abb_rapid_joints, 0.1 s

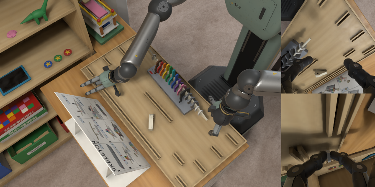R joints 86 2 -125 35 -76 -14 127, 737 -302 37, 25 -61 -75, 96 10 25, 1, tips 0 -10 145, 23 97 134, 0 9 146, -23 100 131. L joints 122 49 -117 110 -71 16 11, 534 239 201, 11 -13 -98, 76 65 0, 60, tips 0 40 145, 23 -102 129, 0 -38 146, -23 -103 129. Torso joints 683. Base. Camera 971 438 1258, -25 -40 -88, -79 61 -5
T_ROB_R: MoveAbsJ [86.2,2.4,-124.9,34.6,-75.9,-14.1,127.4], vmax, fine, tool0;
T_ROB_R: g_MoveTo 1.3;
T_ROB_R: Set_thumb [0.0,-9.6,144.9];
T_ROB_R: Set_index [23.0,97.0,134.0];
T_ROB_R: Set_middle [0.0,9.4,145.9];
T_ROB_R: Set_ring [-23.0,100.2,131.4];
T_ROB_L: MoveAbsJ [121.6,48.9,-116.6,110.0,-70.7,16.4,11.2], vmax, fine, tool0;
T_ROB_L: g_MoveTo 59.8;
T_ROB_L: Set_thumb [0.0,39.9,144.9];
T_ROB_L: Set_index [23.0,-102.3,129.2];
T_ROB_L: Set_middle [0.0,-37.7,146.5];
T_ROB_L: Set_ring [-23.0,-102.6,129.2];
Set_torso [683.0];
Set_base [0.0,0.0,0.0];

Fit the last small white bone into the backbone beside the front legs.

T_ROB_R: MoveAbsJ [87.7,3.5,-124.1,37.0,-77.1,-14.6,128.0], vmax, fine, tool0;
T_ROB_R: g_MoveTo 0.0;
T_ROB_R: Set_thumb [0.0,-0.5,141.0];
T_ROB_R: Set_index [23.0,91.0,138.0];
T_ROB_R: Set_middle [0.0,-4.1,139.4];
T_ROB_R: Set_ring [-23.0,93.2,137.4];
T_ROB_L: g_MoveTo 61.1;
T_ROB_L: Set_thumb [0.0,40.7,144.9];
T_ROB_L: Set_index [23.0,-102.2,129.1];
T_ROB_L: Set_middle [0.0,-38.0,146.5];
T_ROB_L: Set_ring [-23.0,-102.1,129.1];
Set_base [0.1,0.1,0.0];
